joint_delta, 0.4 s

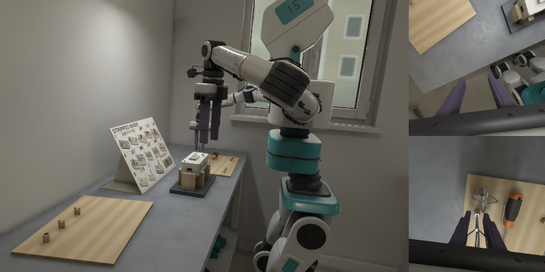R joints 91 55 -115 58 -77 71 93, 529 -502 62, 0 0 -100, -100 4 0, 30. L joints 133 74 -106 124 -66 104 33, 324 317 308, 0 -1 -100, -31 -95 1, 55. Torso joints 374. Base. Camera 167 1175 486, 19 -96 -20, -98 -21 6

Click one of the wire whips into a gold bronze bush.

R578536508651458557508490 B500500500
